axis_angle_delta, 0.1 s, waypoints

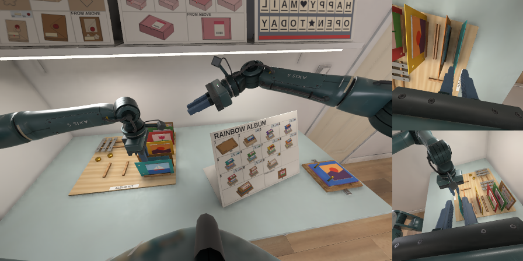R 494 47 339, -17 86 -48, 98 19 0, 20. L 432 226 157, 3 1 -100, -98 -18 -3, 16. Base. Head 4 39. Camera 115 6 555, 78 5 -63, 7 -100 0

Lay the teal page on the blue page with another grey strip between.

right rotation: -0.05 0.93 -0.36 0.9
left position: 0.3 -0.4 -1.7; rotation: -0.16 -0.70 0.70 0.9
base: 0.0 0.0 0.0
head: 0.0 -0.1
